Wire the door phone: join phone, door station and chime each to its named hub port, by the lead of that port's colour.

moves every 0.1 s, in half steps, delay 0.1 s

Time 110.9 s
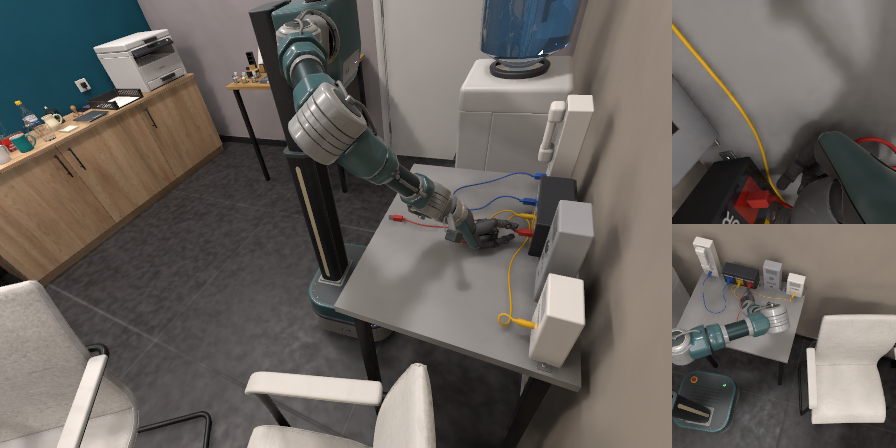C540 R578646394600508501492600501011t515529624i515565626m507544570r490540564l479539558e485554378

R461484468498496499500t500501500m500500502
R471480472493480500500i500499500m500500502
R483480486488462504500t500501500m500500502
R493482495487460505500m500500502
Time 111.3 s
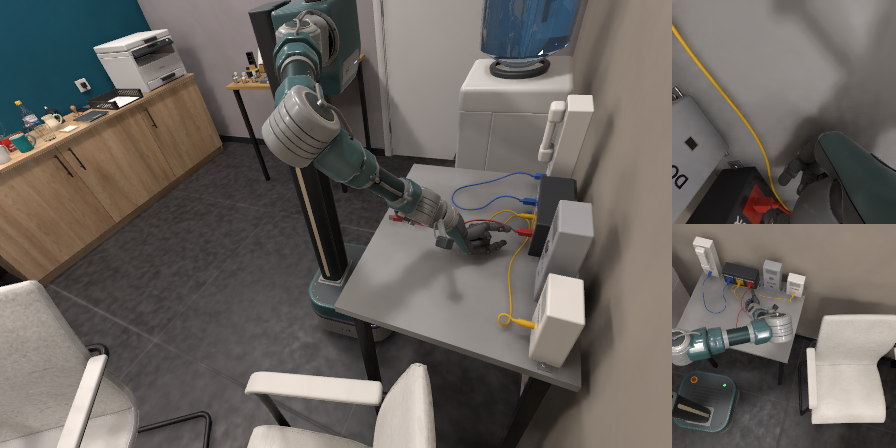C540 R571644389600508506492600499015t515526624i515568626m506544572r490540566l479539559e474553376

R494486498488466504500
R494488501487470501500m500500501e448536508
R490486500487468501500
R486482502483458500500
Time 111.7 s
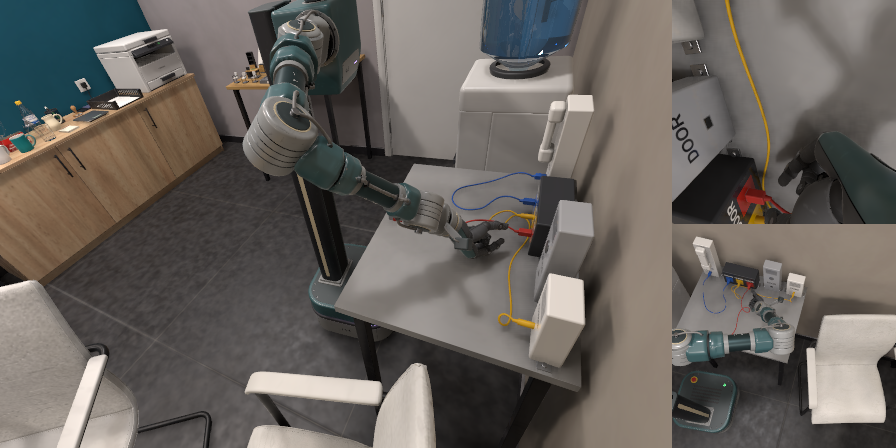C540 R569641388594512531491599487014t515527624i515567625m506544574r490540566l479539559e464557377

R487478505480446498500
R484480509478442497500
R482482512479442495500
R479484517477442494500
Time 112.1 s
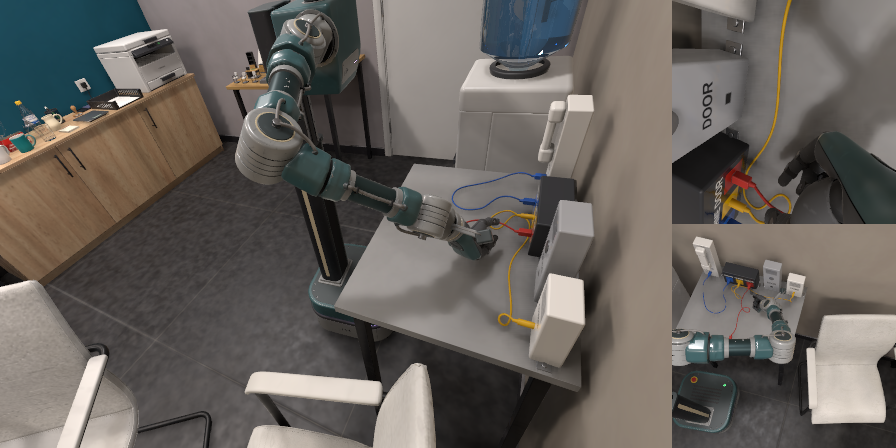C540 R565639389578519560498596472014t515527624i515567625m506544574r490540566l479539559e460559378

R477486518477442491500
R476488520478442490500
R474490523479442488500
R473492525479442485500
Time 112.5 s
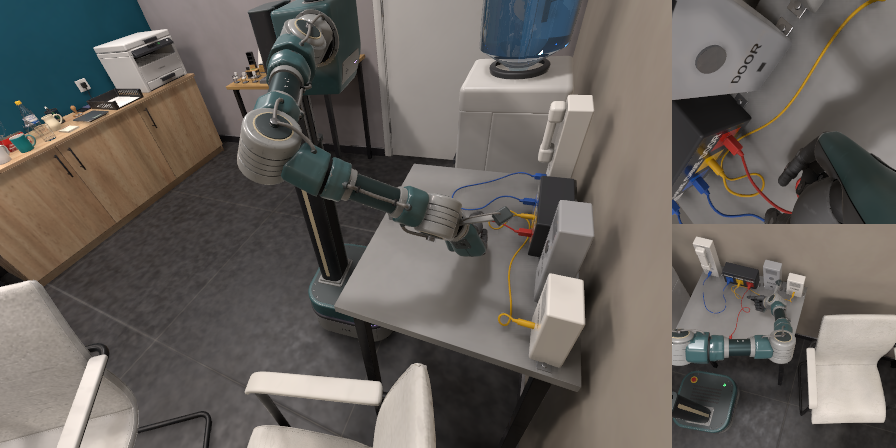C540 R559636393549527583517590460014t515527624i515567625m506544574r490540566l479539559e460560378

R469494527479442485500e506498499
R469494530481444485500e506498499
R469494530484444481500e506500499
R468498532483444479500e503500500
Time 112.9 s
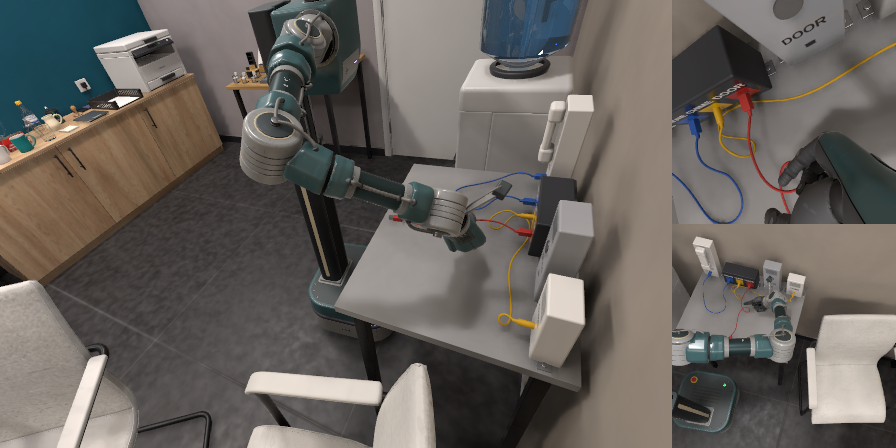C540 R552636399515537592543581460014t515527624i515567625m506544574r490540566l479539559e461559378

R467498533484444477500
R469498534487444476500
R469500534490444476500
R468502536491444474500
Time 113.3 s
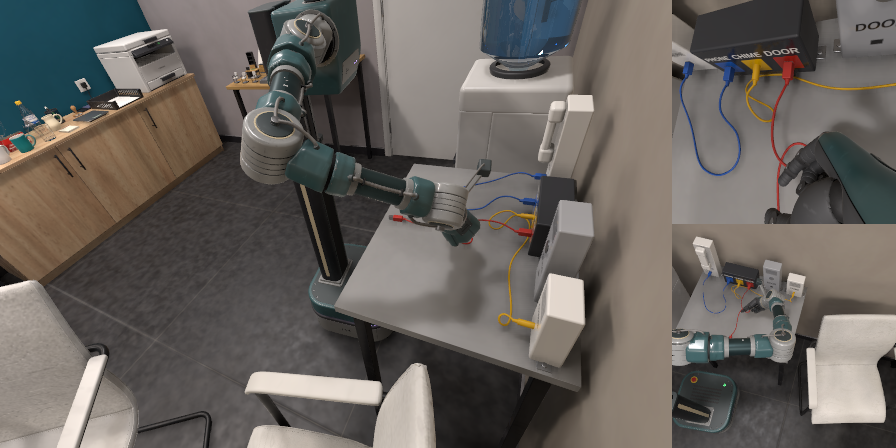C540 R544636405485547587569568475014t515527624i515567625m506544574r490540566l479539559e461559378

R465502536491444474500
R468502536494444474500
R468504536497444473500
R470506533499444473500
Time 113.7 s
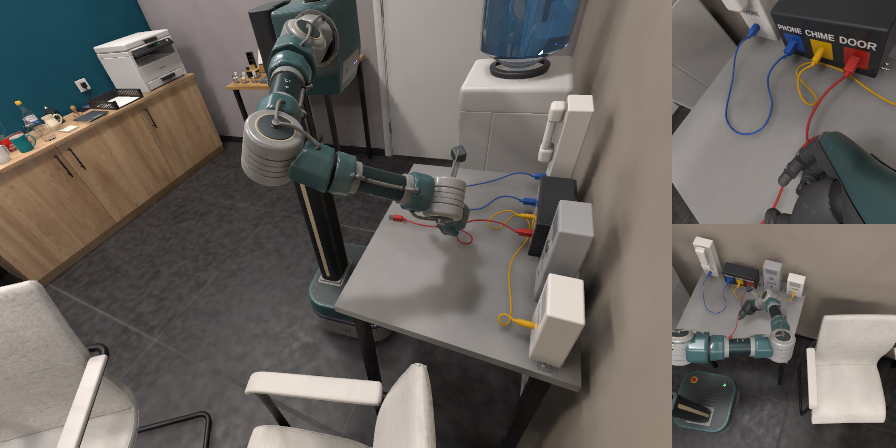C540 R537637412461557572584553503014t515527624i515567625m506544574r490540566l479539559e461561378

R470506533502444472500
R471508531505444472500
R472508529507444473500e514508500
R474508526508446474500
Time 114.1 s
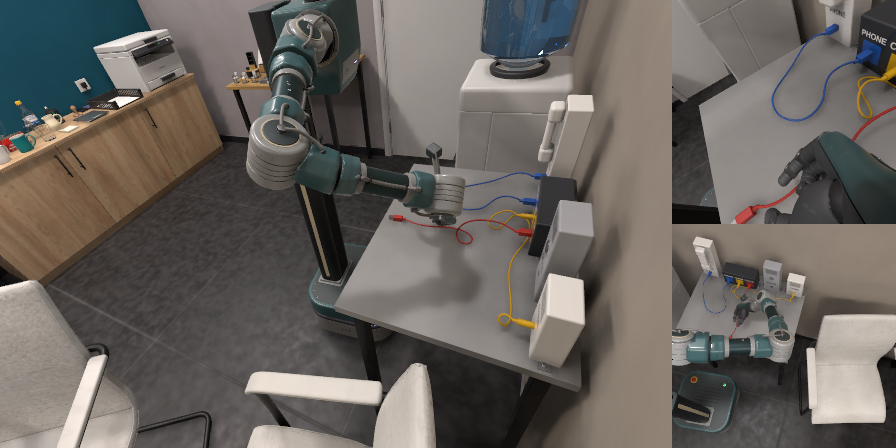C540 R530639417447566554585536539014t515527624i515567625m506544574r490540566l479539559e462563378

R477510526511446474500
R480512522513444475500
R482512519514446476500
R487510515515452481500
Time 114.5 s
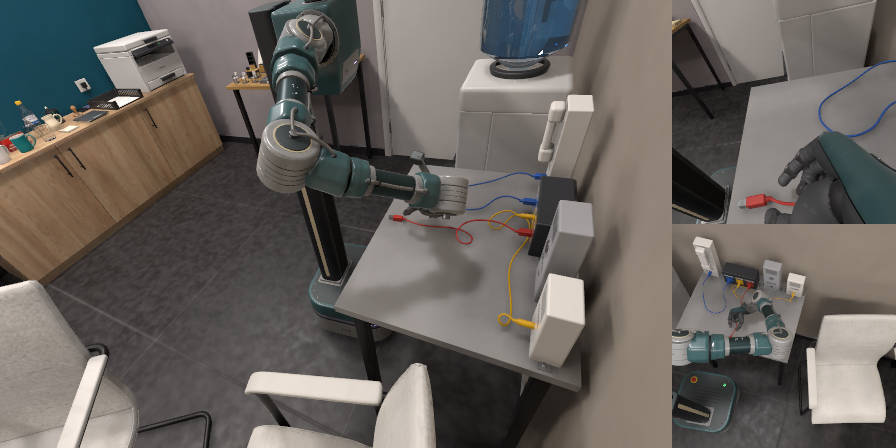C540 R525641422442573537567517572014t515527624i515567625m506544574r490540566l479539559e467567379

R490508510513460485500
R494506508510470490500
R497504505507482493500
R498502503504492498500
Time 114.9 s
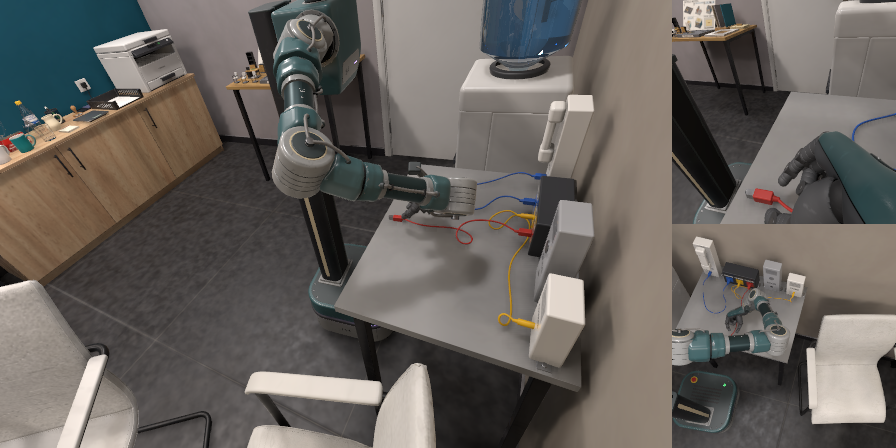C540 R523644423441577526544503590014t515527624i515567625m506544574r490540566l479539559e472571380

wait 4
R499500502
hold
hold
R495502507
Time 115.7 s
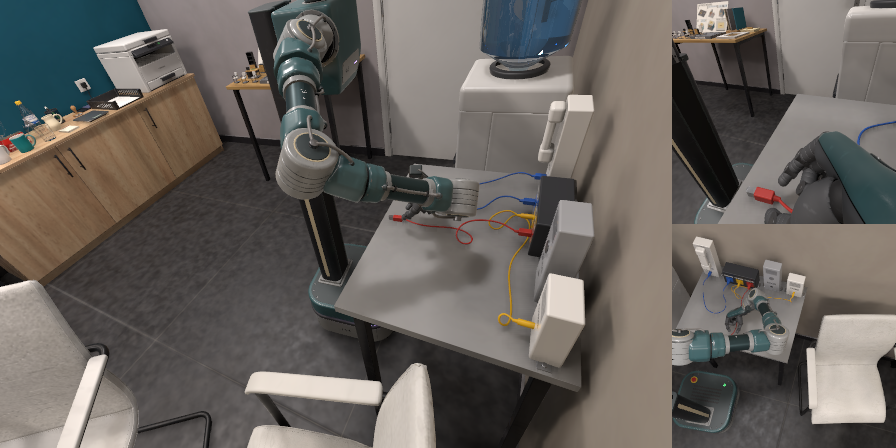C540 R523644423441577525541501591014t515527624i515567625m506544574r490540566l479539559e472572381

R485508521498498499500
R473514535498496499500
R477526533
R486534520
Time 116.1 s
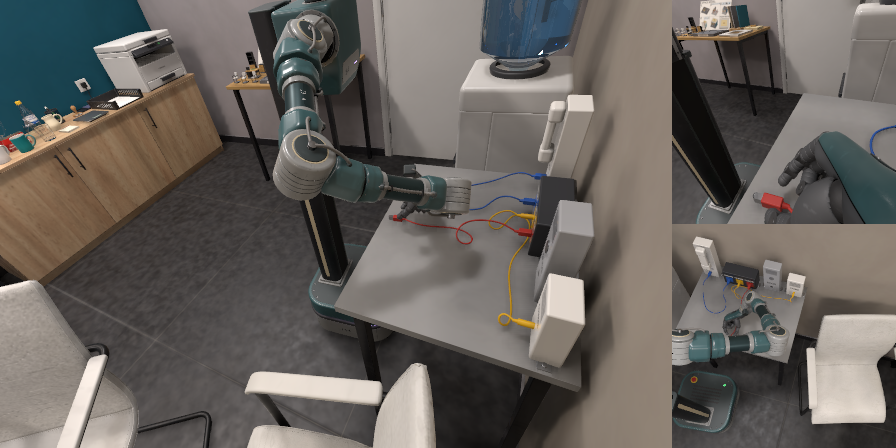C540 R519646428441577524539501592014t515527624i515567625m506544574r490540566l479539559e471572381

R494532508
R499522504t500502500i500497500
R499512504t500505500i500495500
Ri500495500
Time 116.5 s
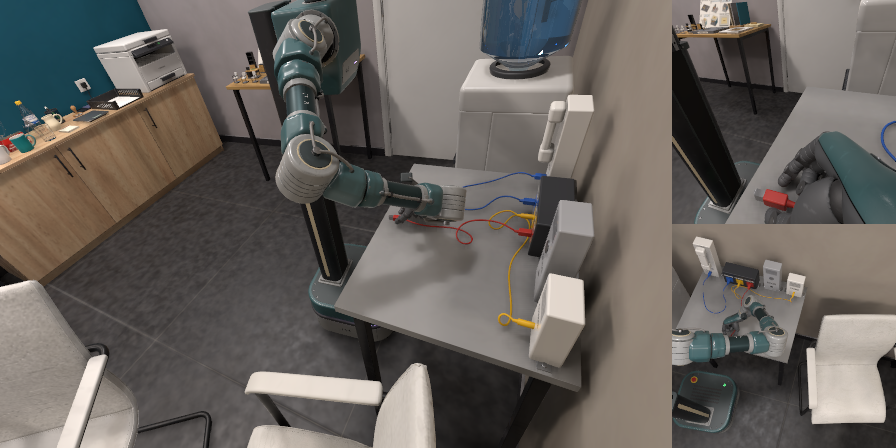C540 R518652429441577524539501592012t515528624i515566626m506544574r490540566l479539559e472575382

Rt500504500i501494500
R499500502t500504500i501494500
Rt500504500i501494500
R499502502t500504500i500494500
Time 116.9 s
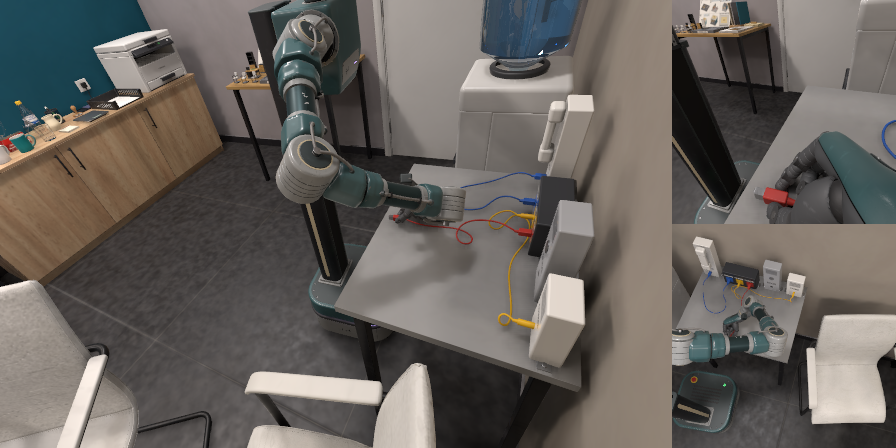C540 R518653429441577524539501592003t515533624i516559626m506544574r490540566l479539559e472576382

Rt500507498i501492497
R499502502t502522491i504477489m500500498r500500498l500500498
R499504502t504535482i507465479m500500497r500500497
Rt505539479i508463477m500500497l501500497
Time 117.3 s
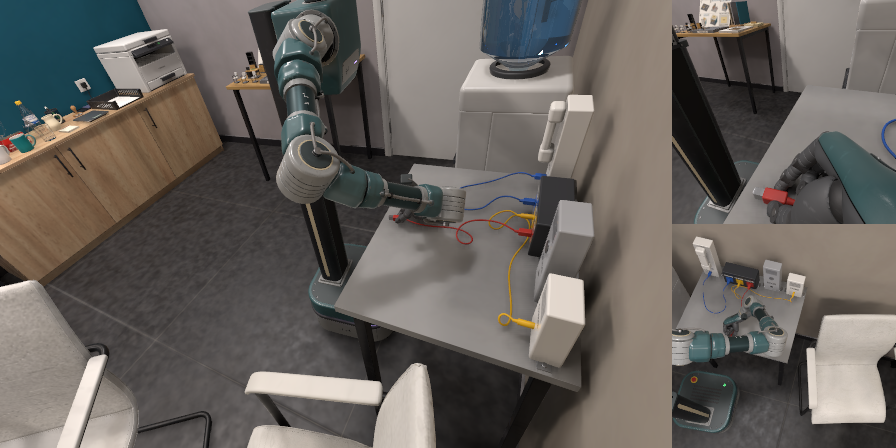C540 R518653429441577524539501592001t516534624i517556625m506544573r490540565l479539558e472576382

R499496504i507463476m500500497r500500497
R499486504m500500497r500500497l501501498e501490496
R498472503m500500497l500500498e497482493
R499464502m500500497r499500497l500500498
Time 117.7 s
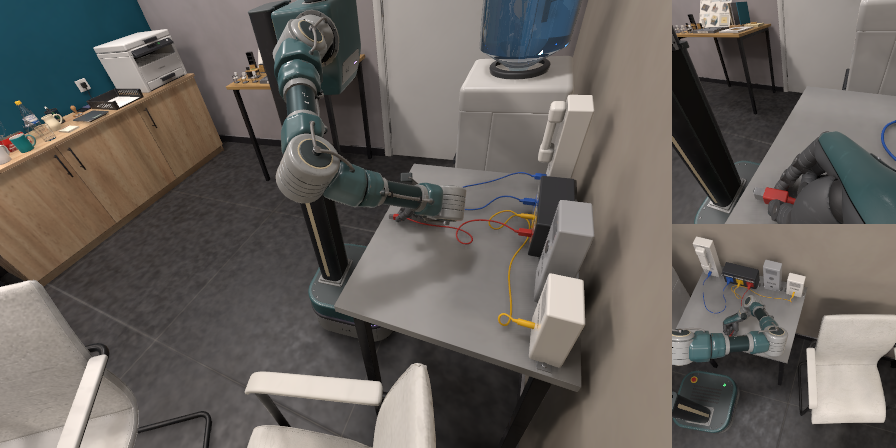C540 R518652429441577524539501592000t515536624i516556625m506544569r491540561l479540555e472575382

R499474502
Rm500500497r500501497l500501498
hold
Rm500500497r500501498l500501498
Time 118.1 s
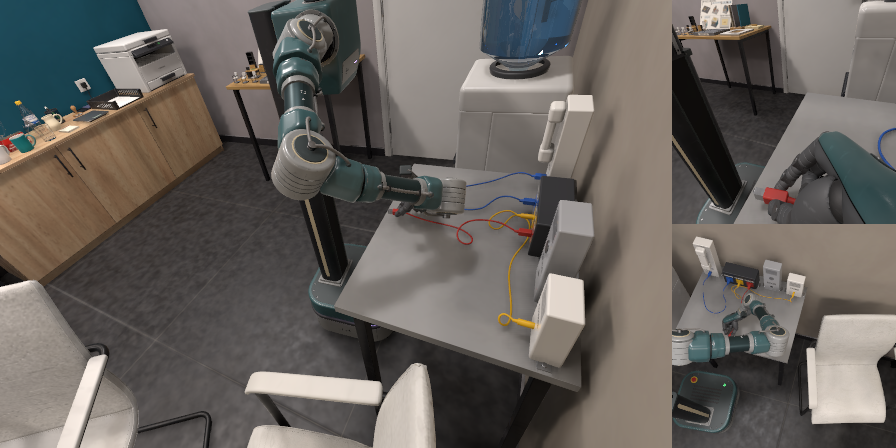C540 R518647429441577524539501592000t515536624i516556625m506544565r490541558l479540553e471572381

R498498503t505536481i508464478m500501498r500501499
R499492502495512504500t504534483i507466480m500501498l500501499
R500488500490526508500t504533484i507467481r499501499
R502484494484540513500t504532485i506468483r499501499
R505482489481550516500t504531485i506469483
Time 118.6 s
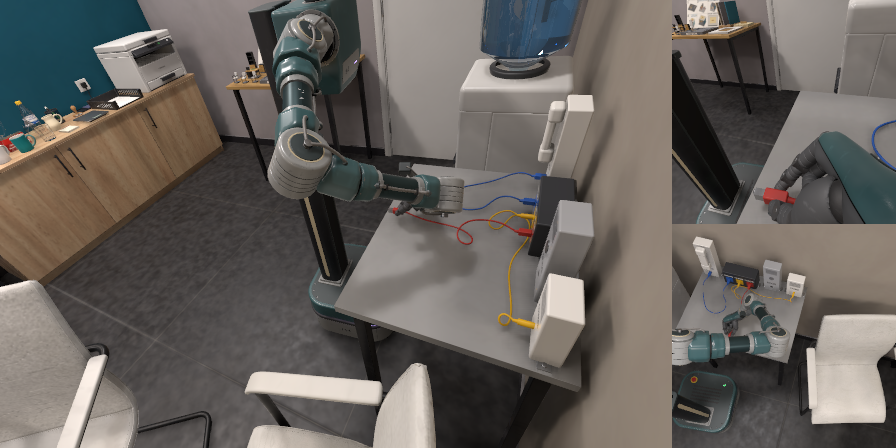C540 R519646429441576526547505588000t515535624i516556625m507545563r490542556l478541551e469571380

R509482484479554520500t504530486
R512484479481552521500i506469483r500501500
R517484475482552522500t504529487i506470484
R518486471486554524500
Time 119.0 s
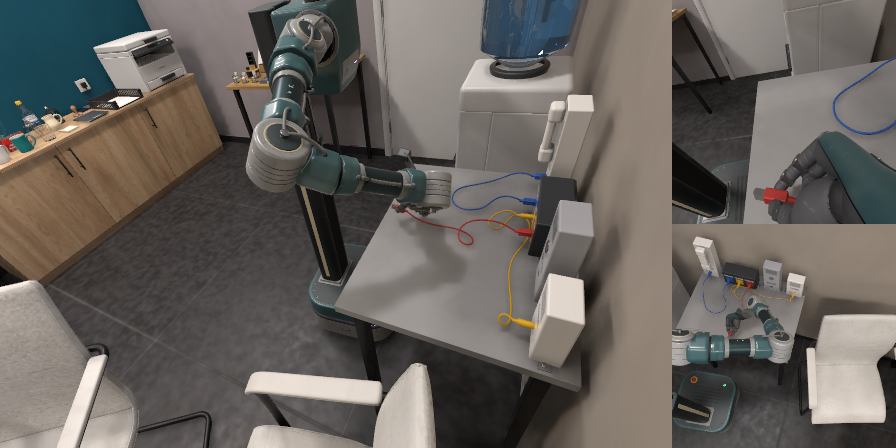C540 R520643426443573538573524564000t515536624i516557626m507545563r490543556l478542551e461564379

R520488468486554527500
R522490464488552528500
R525492461492552529500
R525496457494552530500
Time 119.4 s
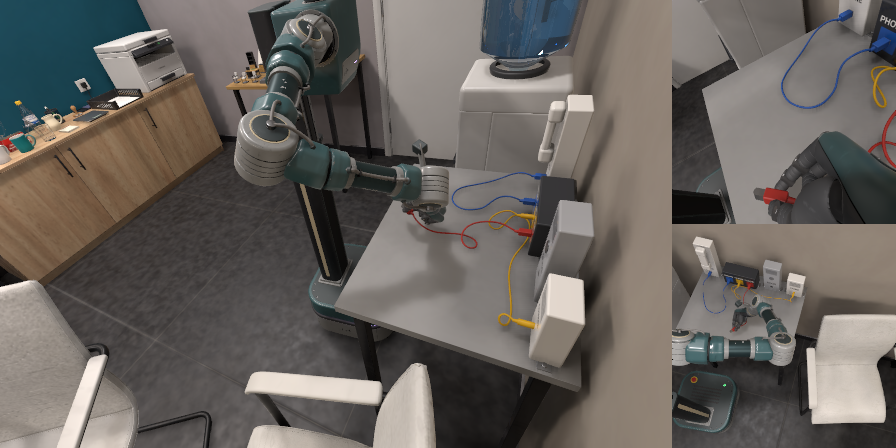C540 R525640419447567552585544529001t515535624i516557625m507545562r490543556l478542551e458560378

R528496456494552530500
R529496455497552529500
R530498453501552530500e514496498
R532500451504552529500
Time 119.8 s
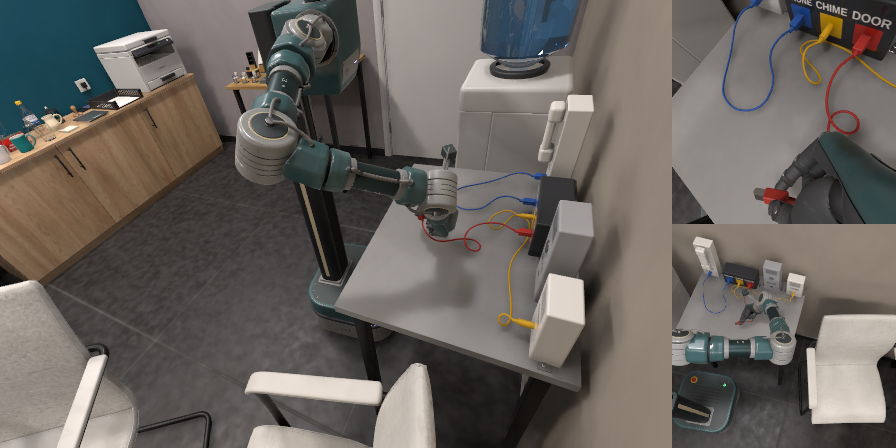C540 R532639408459557571576564492001t515535624i516557625m507545562r490543556l478542551e460559378

R532500451504552529500
R530502450505552528500
R533502450508552527500
R532504451511552527500
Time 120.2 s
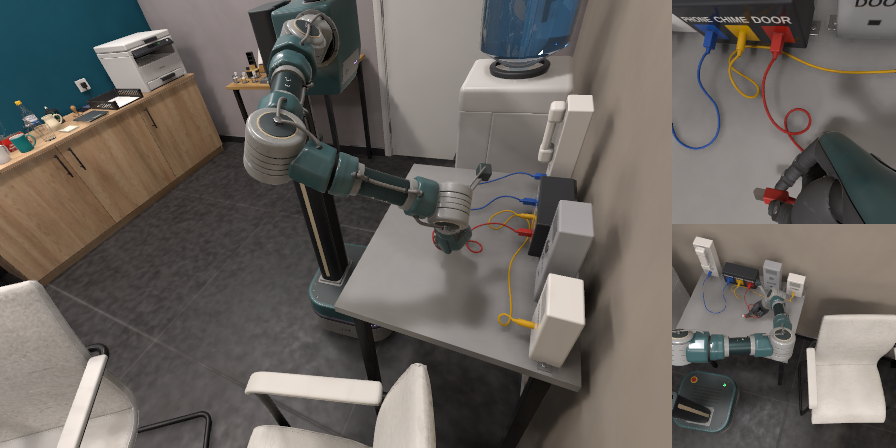C540 R539639399476549584557577472001t515535624i516557625m507545562r490543556l478542551e462560378

R533506452512552525500
R532506451513554524500
R532506454515554520500
R531508456518554520500
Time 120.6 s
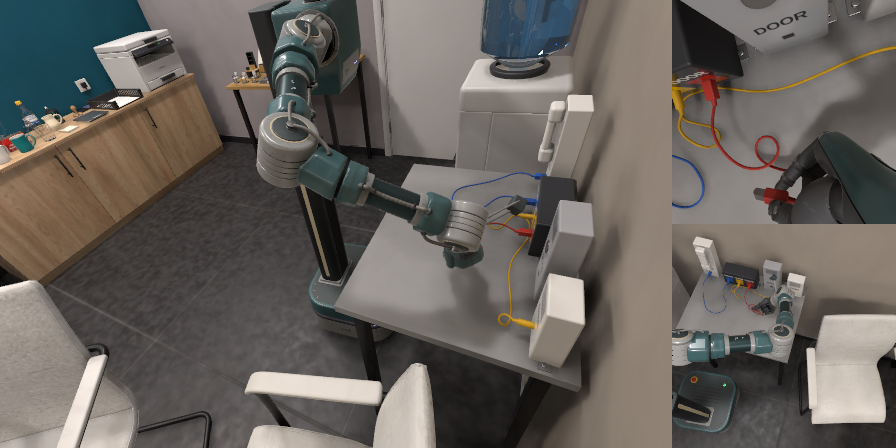C540 R547640389502538592528588463001t515535624i516557625m507545562r490543556l478542551e467563378

R531508458519554518500
R530508460519554515500
R530510465518554513500e512510504
R528510466519556511500e514510500
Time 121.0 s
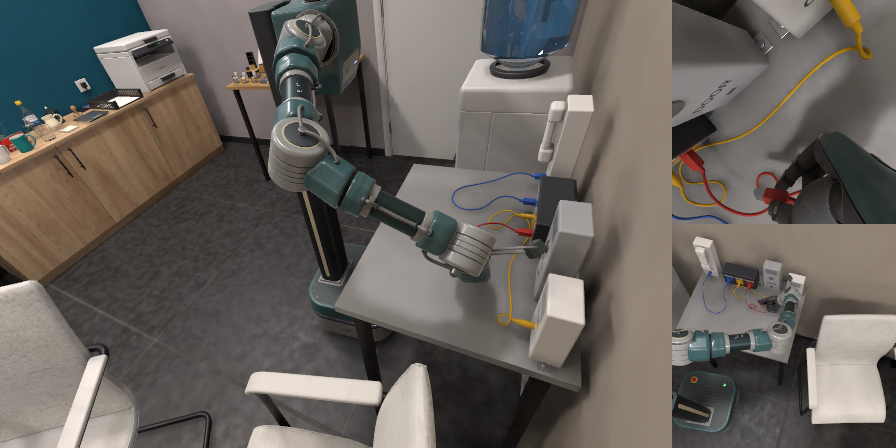C540 R555641379534528590503595469001t515535624i516557625m507545562r490543556l478542551e471566379

R529510469520556509500
R528510473521556508500
R526512477521556505500
R524512483518556503500
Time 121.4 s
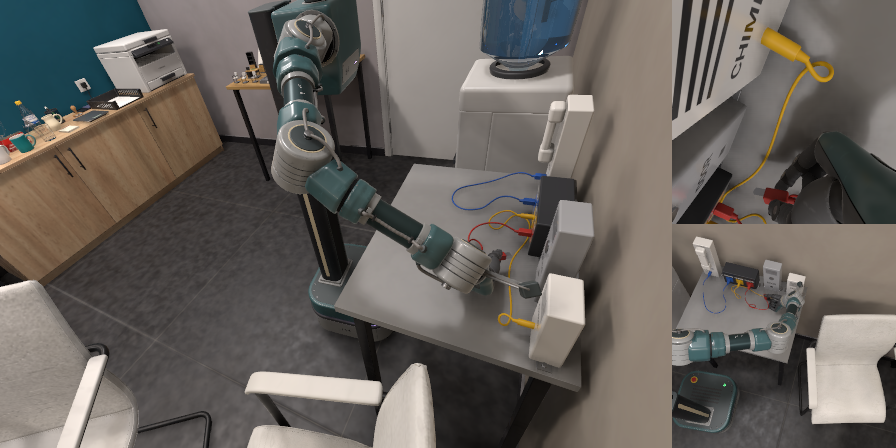C540 R562643371566519573487598487001t515535624i516557625m507545562r490543556l478542551e472568379

R521510488514550500500
R516508491513542499500
R512506496511532498500e485518507
R507502500507522497500
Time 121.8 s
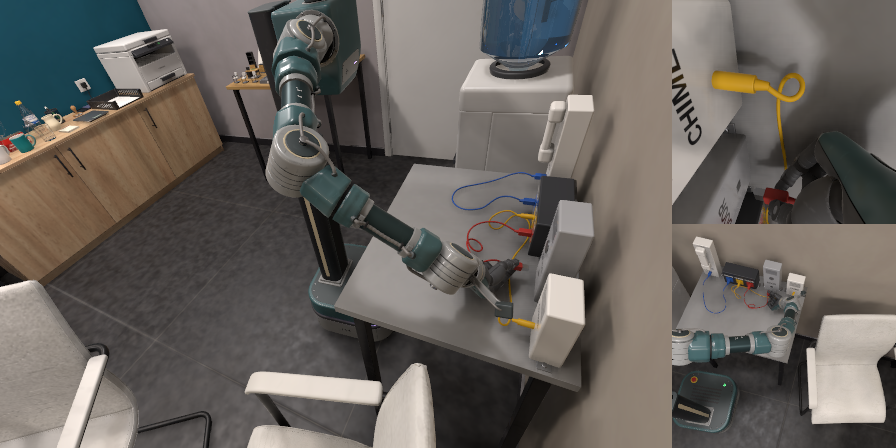C540 R568646366589511544485599506001t515535624i516557625m507545562r490543556l478542551e468570380

R503502502503512500500
hold
hold
hold
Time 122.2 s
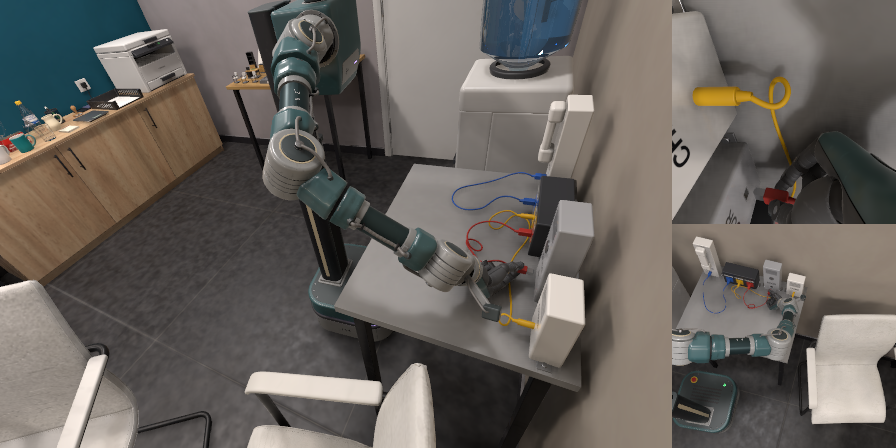C540 R569646366592510537486599509001t515535624i516557625m507545562r490543556l478542551e467571380

hold
hold
R498496503
R499496504
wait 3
R501496498
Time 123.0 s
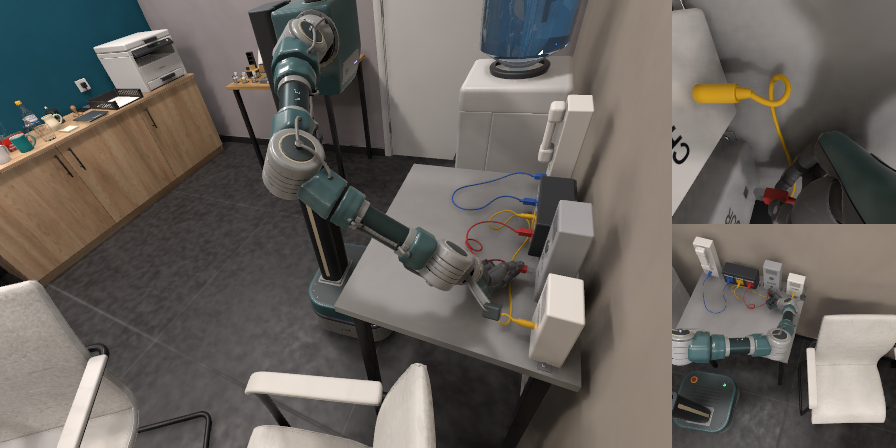C540 R569646366592510537486599509001t515535624i516557625m507545562r490543556l478542551e467571380

R502494494500500497500
hold
R500498500
hold
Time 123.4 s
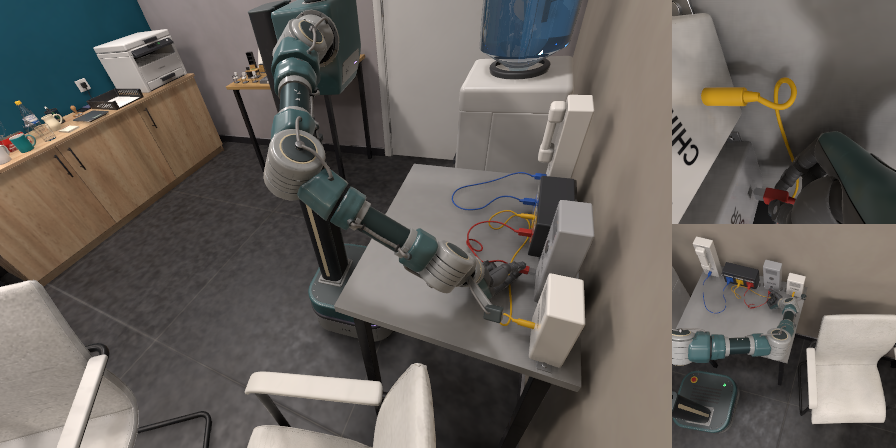C540 R570646365592509537487599509001t515535624i516557625m507545562r490543556l478542551e467571380

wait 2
R502498501
R506498499e507514505
R508498499e505514506
R506500499e509512504
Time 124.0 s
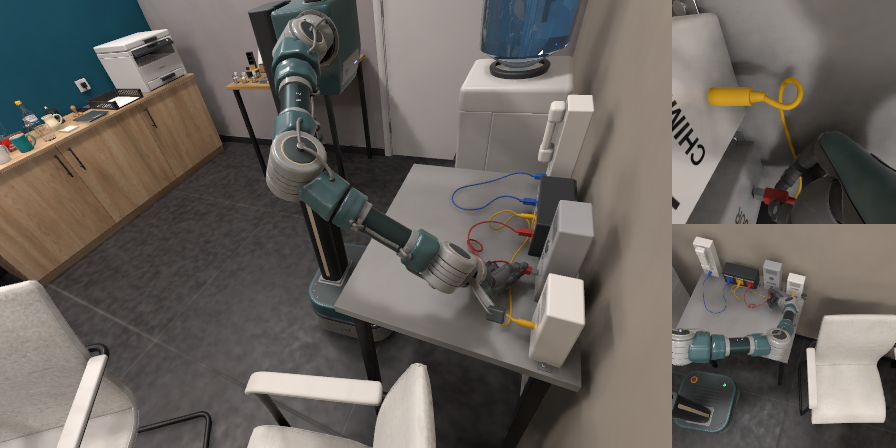C540 R571646364592509537487599509001t515535624i516557625m507545562r490543556l478542551e468572381

R507498497e510508502
R507498497e510508502
R508498499
R511496498
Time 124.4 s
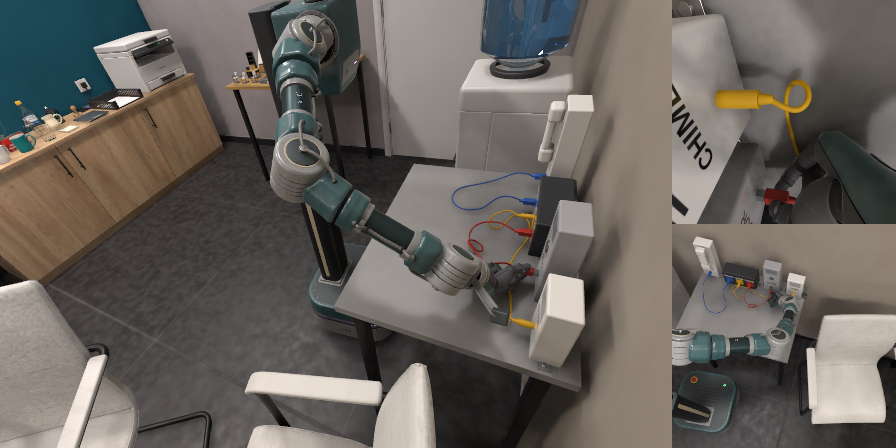C540 R572646363592509537487599509000t514536624i516557625m507545562r490543556l478542551e469574381

R511496498
R508496499
hold
hold
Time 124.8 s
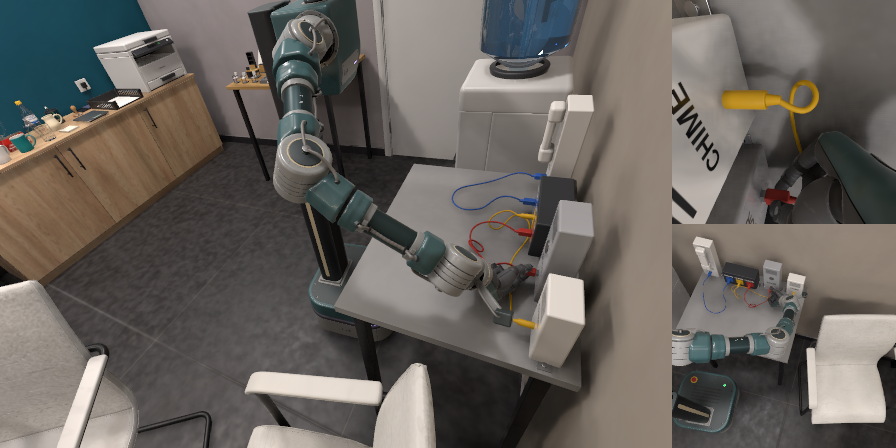C540 R573646363592509537486599509000t513536624i516557626m507545562r490543556l478542551e470574381

R507496500494514498500
R508496503490526498500
R508494503491530496500
R510494502491530496500
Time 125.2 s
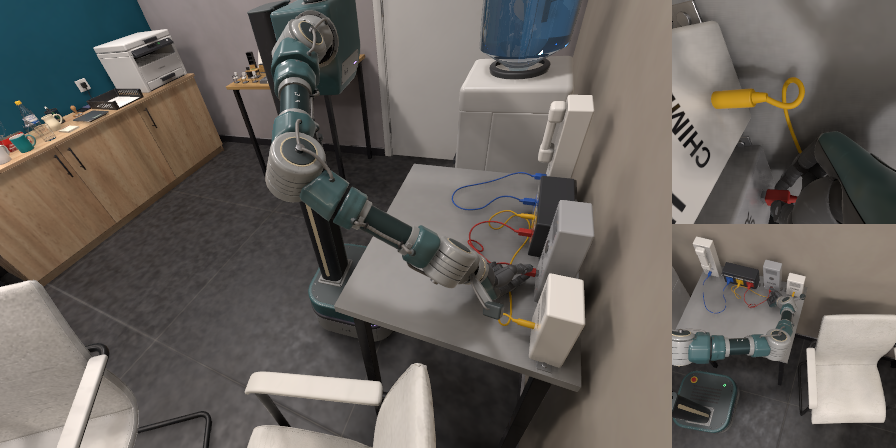C540 R573646363596510527488599506000t513536623i516557626m507545562r490543556l478542551e467573381

R510494502492524497500
R510492500495516497500i506469484
R507494500497512498500t504521492i504477490m500500502r500499502l500499501
R504496501497510498500t503507498i502492497m500499506r500497504l500499503
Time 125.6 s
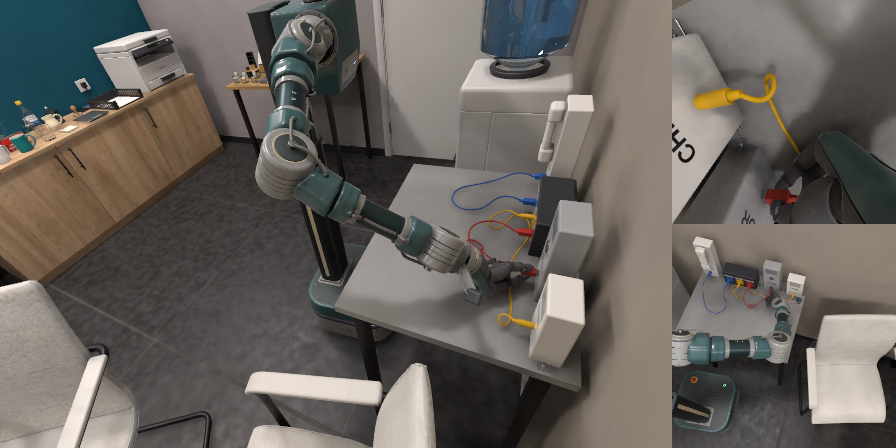C540 R573646363599509513490599504000t513536623i516557626m507545563r490543556l478542551e464570380

R502496501494510498500t502496501i499504500m500497508r500499506l501497506
R499496504494510498500t501495501i498505500m500499508r500499504l501498507
R490498510496510499500t501495501
R479500520498510499500t501497500i499503499m500500502r500500502
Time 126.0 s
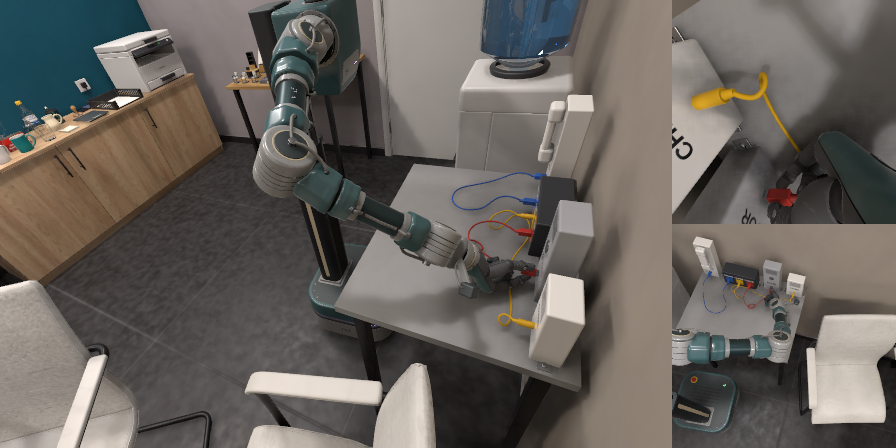C540 R573646363599508506492600501005t515532624i515562626m507543572r490541562l479539558e464569380

R474500523498508499500i500500499m500500502r500500502
R475500522497506500500r500500503
R487498515t500501500r500500503
hold
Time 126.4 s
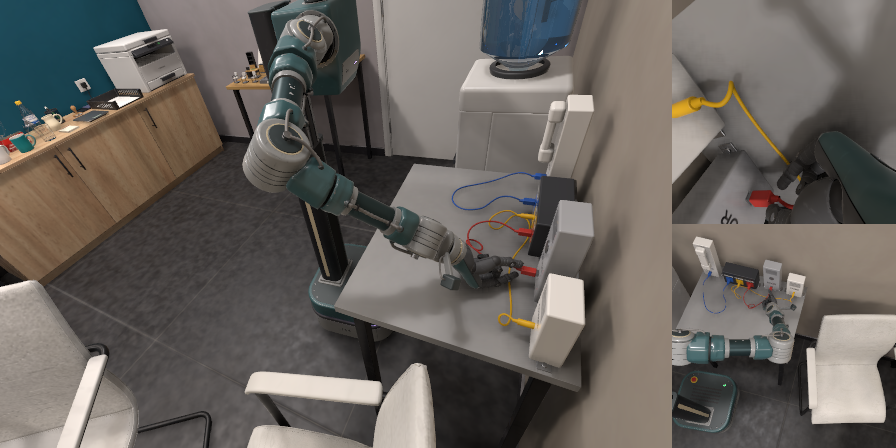C540 R568646366600508501492600500008t515530624i515563625m507543574r490541565l479539559e461565379

Rr500500501
hold
R499498504t500502500i500499500
Rt499504500i500497500
Rt499504500
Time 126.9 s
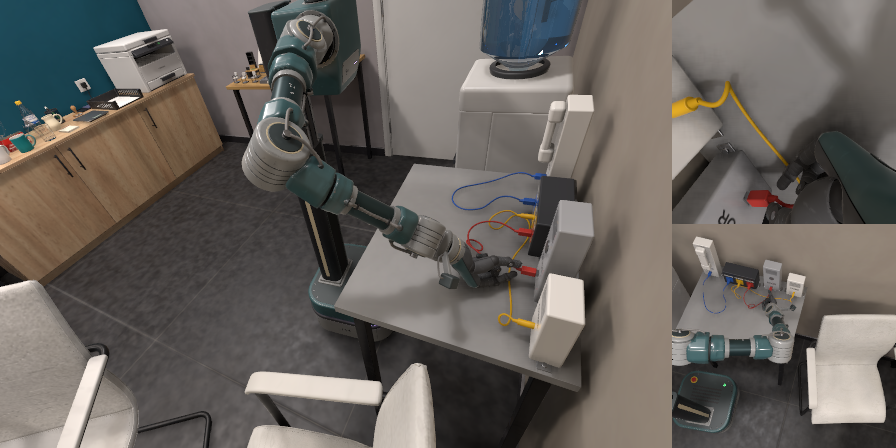C540 R568647367600508501492600500006t515532624i515562625m507543574r490541566l479539559e461564379

Rt500504500i500497500
Rt500505500i500497501
Rt500505500i500497501
Rt500506500i501495500
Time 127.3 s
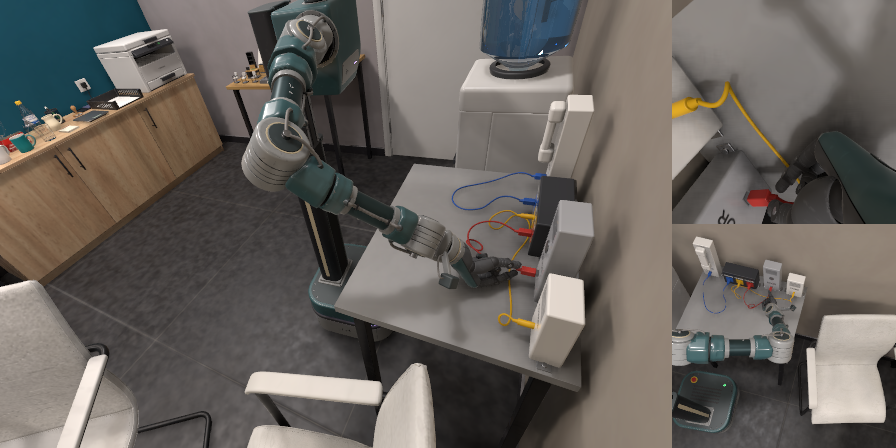C540 R568647367600508501492600500000t515536625i516559626m507543574r490541566l479539559e461564379

Rt500507499i501493499
Rt500508499i501493499
R503496502t501509497i501493497r500500499
R507496500t502520493i503483493m500500497r500500497l500501498
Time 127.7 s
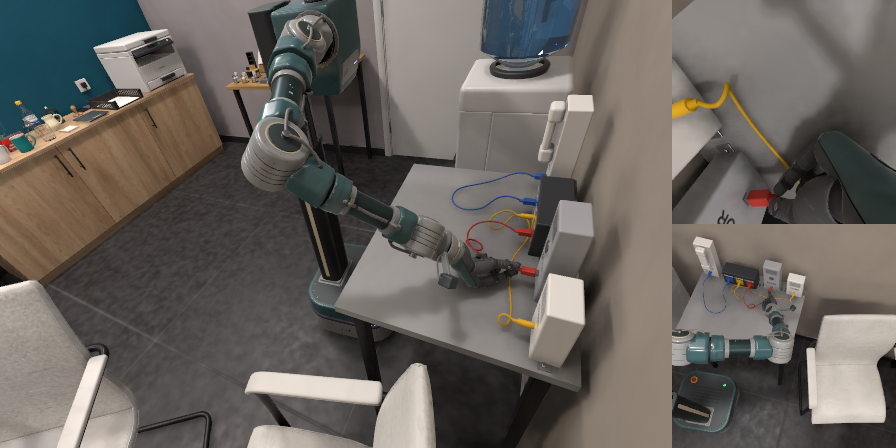C540 R568647367600508501492600500000t514538626i516555626m507543574r490541566l479539559e461564379

R512494496i503483493l501500497
R513492495t502516495i503485495m500500497r500500497l501500497
R517488493t503517494i503484494m500500497r500500497l501500498
R524486490t504518493i503483493m500500497r500500497l500501498
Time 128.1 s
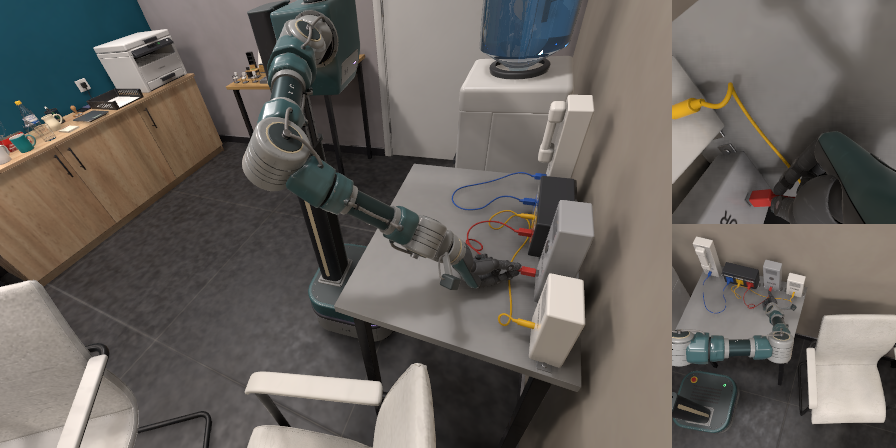C540 R568646366600509501491600501000t513540625i517555626m507543571r490541563l479539556e462564379

R527484489t504519493i502482493m500500497
R531484487498502496500t504520493i503481492m500500497r500501498l500501498
R531484487t505521492i504479491m500501498r500501498
R530484492t505520493i504480492m500501498
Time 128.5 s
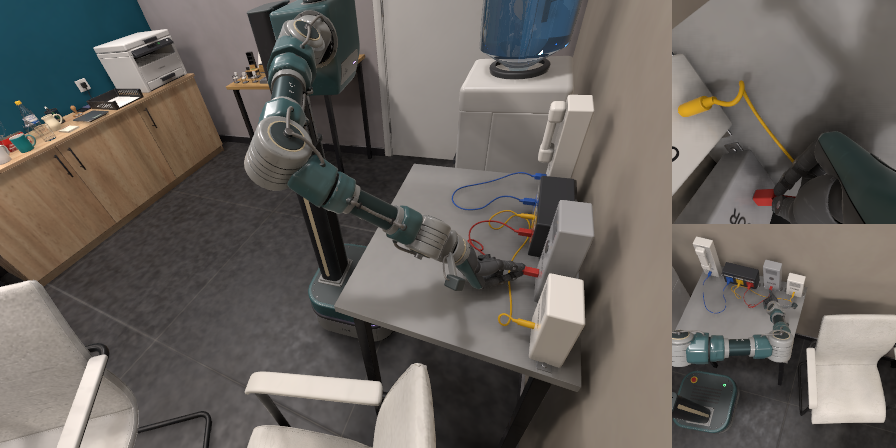C540 R569646364600509501491600501000t512541625i516555626m507544567r490541560l479540554e463564378

Rt505521492i504479491
R530486492t505521491i504478490r500501499l500501499
Rt505522491i504477490
Rt506523490i505476489m500500499r500501498
R529488493t505524490i504475489l500500499
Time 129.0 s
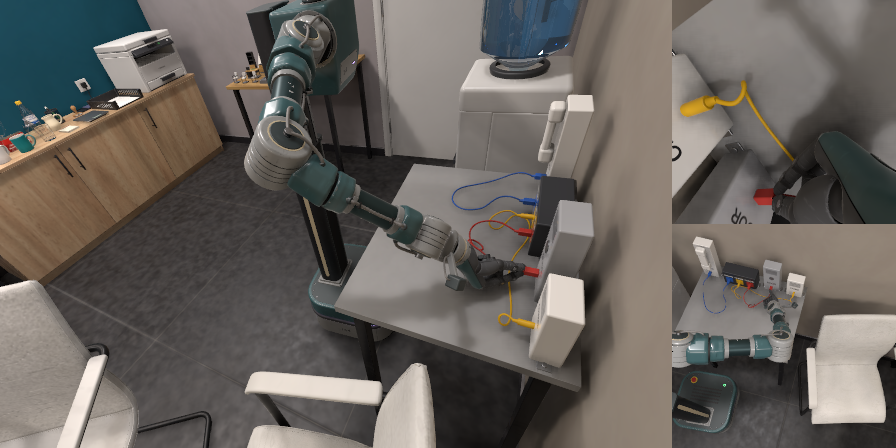C540 R569645364600510502490600501000t512541624i517555626m507545565r490542558l478541553e463564378

R518494498t506525489i505474488m500500499
R507500505t506526488i505473487m500500499
R500502510t506527488i506472487m500500498r499500499
R495504514
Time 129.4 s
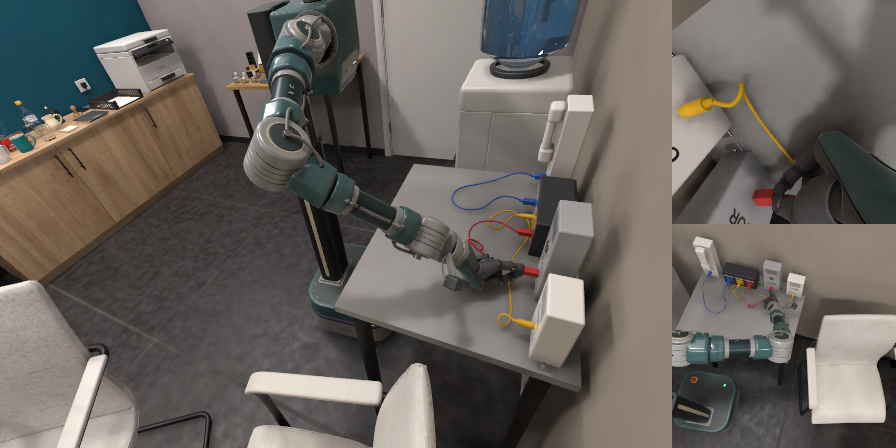C540 R569646365600508501492600500000t513541625i516554626m507545564r490543557l478541552e462564379

R496502512i505473487l500501499
hold
Rt505525489i505477489
Rt504520492i503482492m500500501l501499500
